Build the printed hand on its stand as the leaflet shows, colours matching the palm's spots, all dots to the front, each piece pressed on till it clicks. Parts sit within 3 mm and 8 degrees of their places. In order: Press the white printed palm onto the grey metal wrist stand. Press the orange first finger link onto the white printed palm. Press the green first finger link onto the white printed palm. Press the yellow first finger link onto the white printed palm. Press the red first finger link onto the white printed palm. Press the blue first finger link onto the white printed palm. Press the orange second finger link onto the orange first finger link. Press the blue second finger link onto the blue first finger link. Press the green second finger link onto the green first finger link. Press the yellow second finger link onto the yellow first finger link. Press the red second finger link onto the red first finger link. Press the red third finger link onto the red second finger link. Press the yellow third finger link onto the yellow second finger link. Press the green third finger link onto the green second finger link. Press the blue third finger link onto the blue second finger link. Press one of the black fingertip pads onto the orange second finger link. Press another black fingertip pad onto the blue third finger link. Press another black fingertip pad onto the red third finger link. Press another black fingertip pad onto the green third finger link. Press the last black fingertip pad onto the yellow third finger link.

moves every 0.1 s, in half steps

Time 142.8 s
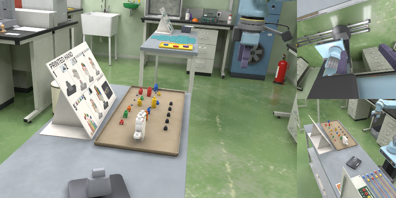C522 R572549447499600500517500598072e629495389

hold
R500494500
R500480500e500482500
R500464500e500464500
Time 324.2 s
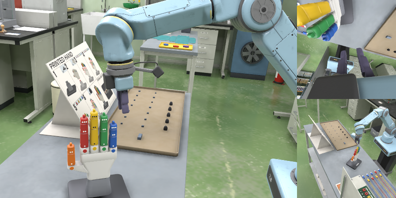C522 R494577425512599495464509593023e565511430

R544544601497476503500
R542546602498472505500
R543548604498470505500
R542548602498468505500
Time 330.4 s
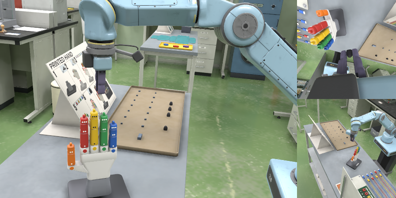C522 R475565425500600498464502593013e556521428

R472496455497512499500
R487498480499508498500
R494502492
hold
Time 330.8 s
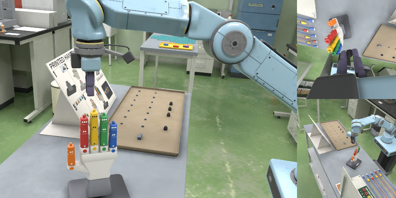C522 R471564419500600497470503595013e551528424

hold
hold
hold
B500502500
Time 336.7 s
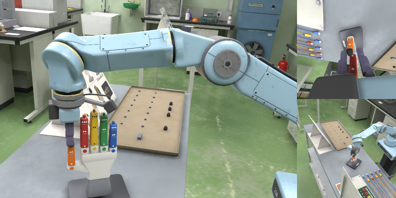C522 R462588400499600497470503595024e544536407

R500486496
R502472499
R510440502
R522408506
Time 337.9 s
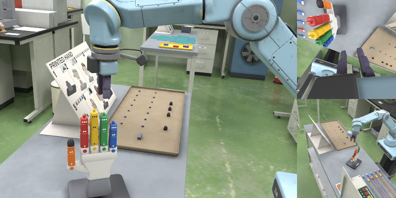C522 R481569428500600497448502586024e561513422

R557558587503472501500
R556560585501472502500
R554562585500472500500
R554564585500472500500
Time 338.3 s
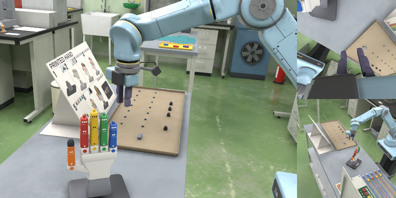C522 R493583448500600498431501572024e569509433

R555566583500472500500
R555566583501472502500
R551564583501472502500
R554566584500472500500
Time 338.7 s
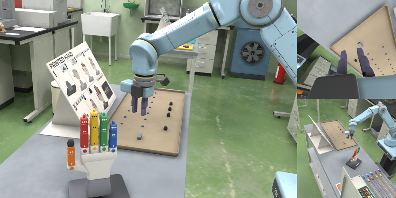C522 R505597466500600499417501556024e574510445

R555566583500472500500
R555564583503472501500
R555558587503472501500
R556556589500472500500
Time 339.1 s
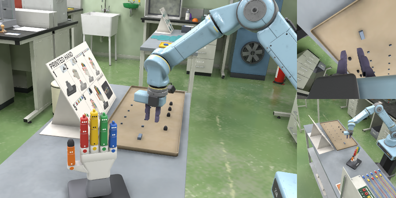C522 R518611485500600500407500536024e578514458

R558548588500472500500
R556538585500474500500
R545524568500480500500
R529512546501486502500
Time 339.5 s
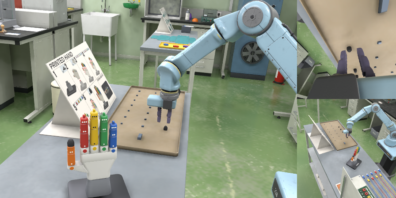C522 R529620503501600499402501518024e584520470

R513504520
R505500507
hold
hold
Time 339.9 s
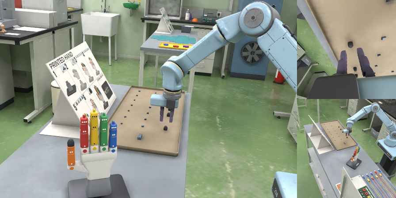C522 R531621505500600500401500515024e586520472

R498518501500502500500
R498536501500504500500
R498538501
R500528500
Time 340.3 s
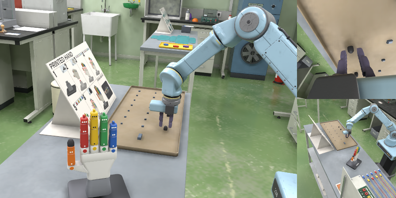C522 R531627506500600500401500517024e584524473

R498516501
R496508500
R496502500
R498500501500500500476
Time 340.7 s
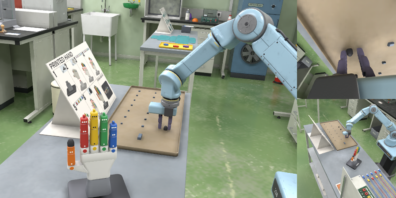C522 R530629506500600500401500517024e583525474

hold
hold
hold
hold
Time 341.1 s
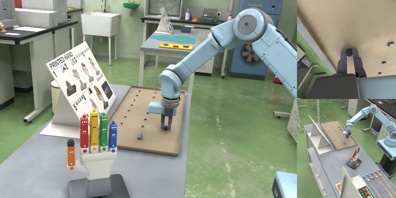C522 R530629506500600500401500517014e583525474

hold
R500498500
R500490500
R498478494500502500500
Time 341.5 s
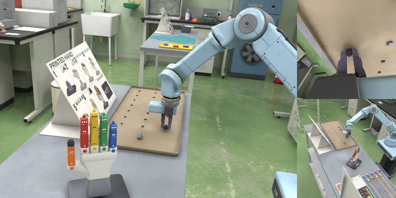C522 R530627506500600500401500517013e583525474

R483462466500508500500
R468448431501514497500
R460438413501520497500
R460432408500526500500
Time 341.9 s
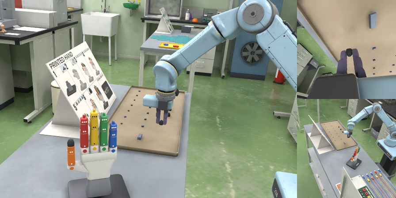C522 R523615490500600500404500529013e581517464

R461430410500530500500
R460430408500530500500
R459430409500530500500
R459428409500532500500
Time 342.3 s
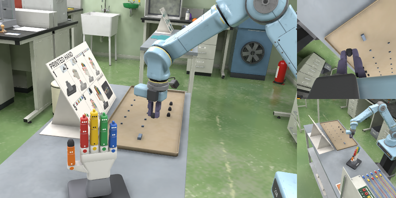C522 R514599470500600500414499551013e579507448

R459430409499532498500
R460430406499532498500
R458430407500534500500
R460432406500534500500
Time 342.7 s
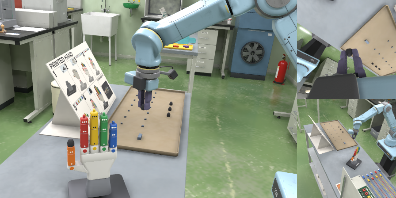C522 R505584450500600500430500571013e578502434

R457434405500532500500
R456438403500532500500
R455442402500532500500
R457448401500532500500
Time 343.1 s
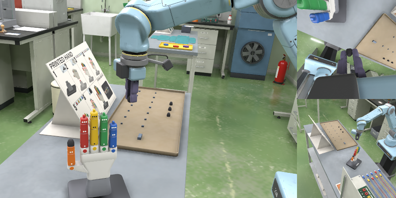C522 R496570428499600500450500587013e575501422

R456454399500532500500
R459466405500530500500
R467480429500522500500
R478492455500514500500
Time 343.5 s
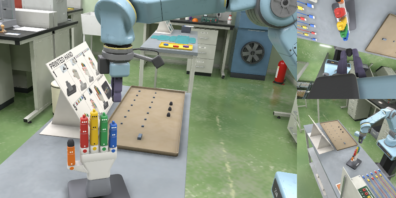C522 R488563410499600500468499595013e569505412

R490498478
hold
hold
hold
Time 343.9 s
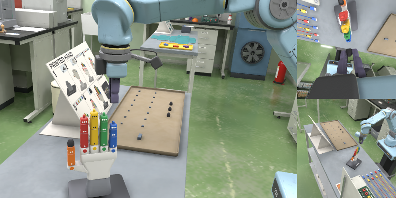C522 R487563408499600500470500595013e568506411

R500526500497500499500
R503550501495500498500
R501554502496500500500
R503540501
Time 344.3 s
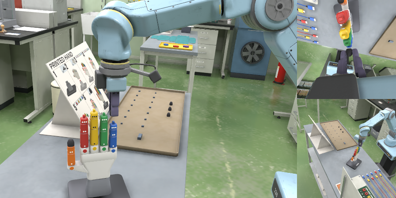C522 R487573408500600497469502595013e567507412

R502522499
R500510500
R500508500
R500510500
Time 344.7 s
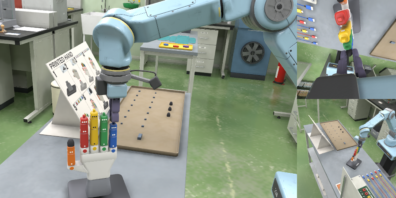C522 R487576408500600497470502595013e566507412

R498514501
R500518500
R500520500
R500522500
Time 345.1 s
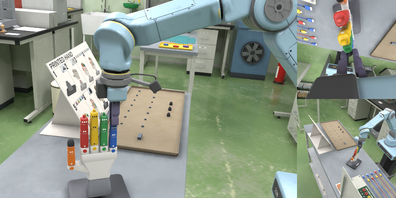C522 R487577408499600498469502595014e566508413

R500524500
R500522500
R500508500
R498496501
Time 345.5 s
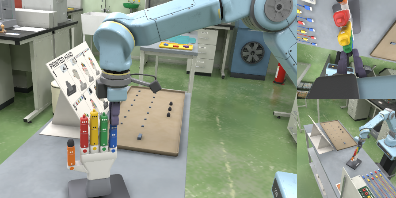C522 R487577408499600498469502595014e566507412

R500492500
hold
hold
R500492500500500500510
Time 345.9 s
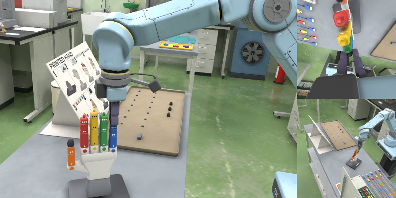C522 R487577408500600497469502595014e566508413

hold
hold
hold
hold
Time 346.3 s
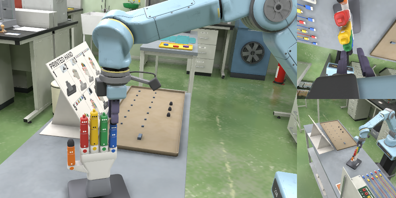C522 R487576408500600497469502595024e566508412

R501500497
R500492496
R501482497
R505478517
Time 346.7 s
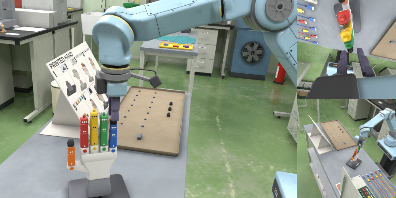C522 R487574408500600497469502595024e566507412

R514478548
R525492578500508500500
R533516597500520500500
R534534605500530500500e520492546
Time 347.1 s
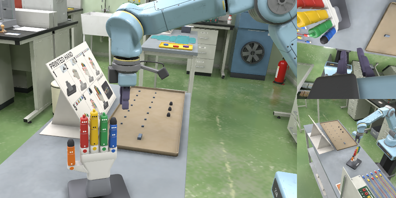C522 R493574426500600498479502598024e571504418

R536542609501540497500e514496546
R536544609501548497500
R534546605502550499500
R534548605502552499500
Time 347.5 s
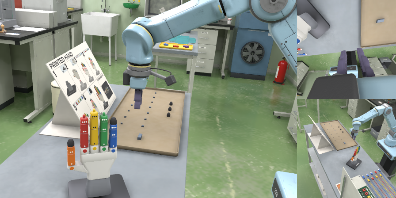C522 R501584450500600498516502599024e573504428

R535548607502554499500
R535546607502554499500
R536546609502554499500
R535548607499554498500
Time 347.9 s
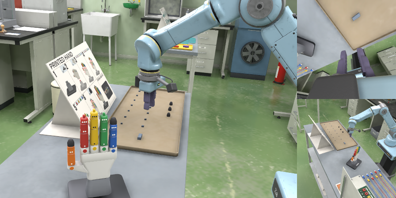C522 R509595474500600499555501584024e572507437

R535548607500554500500
R535546607502554499500
R535546607502554499500
R533548608502554499500
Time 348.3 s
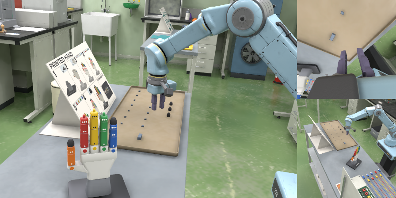C522 R517605497500600499584501554024e569515448

R535546607502556499500
R535544607502556499500
R535542607502554499500
R534540605500552500500
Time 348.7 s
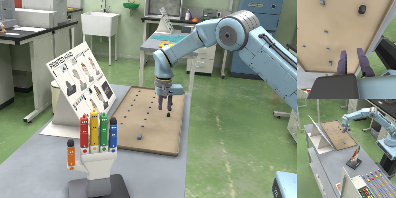C522 R525615521500600499599500515024e567527460

R534538605502552499500
R529530588502544499500
R521518559501530502500
R512508532501518502500
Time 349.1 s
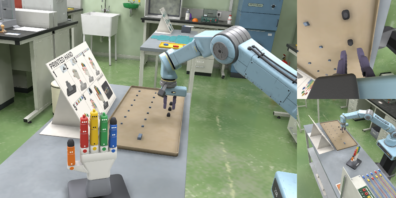C522 R531620538500600500599500486024e568539472

R504504514
hold
hold
R501518497
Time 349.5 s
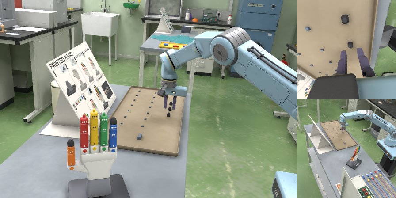C522 R531621539500600500599500484024e568541473

R501536497
R502540499
R502528499
R504516498
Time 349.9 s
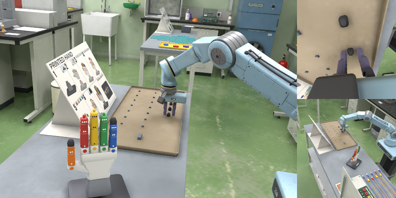C522 R531628538500600500599500484024e567544474

R504508498
hold
R503500501500500500476
hold
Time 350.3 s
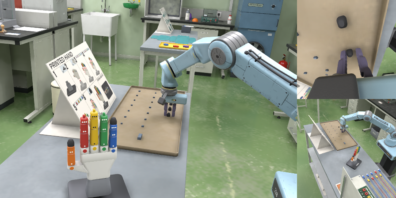C522 R532629538500600500599500484017e567544474

hold
hold
hold
hold
R500498500
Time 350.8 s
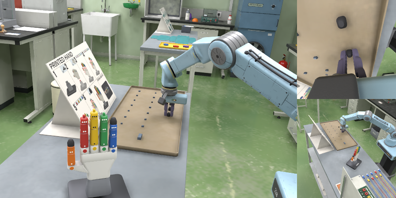C522 R532629538500600500599500484013e567544474

R500490500
R497480493500498500500
R484470463500492500500
R468460431500484500500
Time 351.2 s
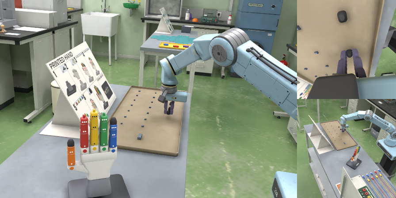C522 R530625535500600500599500487013e567540471

R459452409500474500500
R456450403500466500500
R455446402500460500500
R455446402499458498500
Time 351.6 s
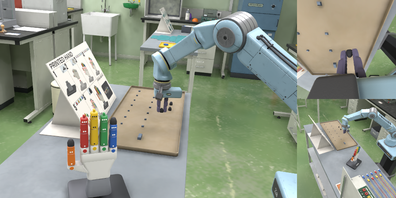C522 R521614514499600500599500511013e565526457

R455444402499456498500
R455444402500454500500
R455444402500454500500
R456446403498456501500
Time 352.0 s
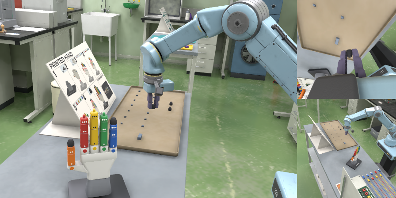C522 R511601492500600501590500545013e566516444

R455446402498456501500
R455444402500454500500
R455446400500454500500
R455448402500454500500
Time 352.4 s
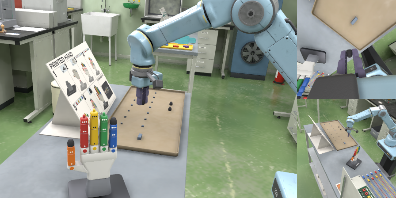C522 R501589470500600500569500573013e567510434

R455448402500454500500
R455448400498454501500
R455452400498454501500
R455452400500454500500
